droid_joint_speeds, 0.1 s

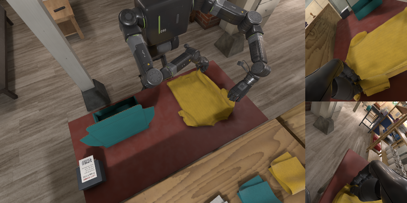R joints 63 5 -98 107 46 -54 24, 235 174 54, 0 0 -100, 7 100 0, 0, tips 15 40 125, 21 52 126, 2 50 125, -13 47 122, -28 49 109. L joints 73 41 -86 70 112 -58 -62, 535 192 84, 0 2 -100, -18 98 2, 0, tips 16 -39 125, 23 -52 126, 2 -49 125, -12 -47 122, -28 -49 109. Torso joints 339. Base. Camera 774 -422 932, -45 18 -88, 44 90 -5

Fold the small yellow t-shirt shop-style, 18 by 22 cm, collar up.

[0.03, 0.15, 0.02, 0.18, 0.02, -0.03, 0.01, 1.00, 0.000, 0.000, 0.000, 0.000, 0.000, 0.000, 0.000, 0.000, 0.000, 0.000, 0.000, 0.000, 0.000, 0.000, 0.000, 0.08, -0.15, -0.06, 0.11, -0.10, 0.09, 0.29, 1.00, 0.000, 0.000, 0.000, 0.000, 0.000, 0.000, 0.000, 0.000, 0.000, 0.000, 0.000, 0.000, 0.000, 0.000, 0.000, 0.000, 0.000, 0.000, 0.00]
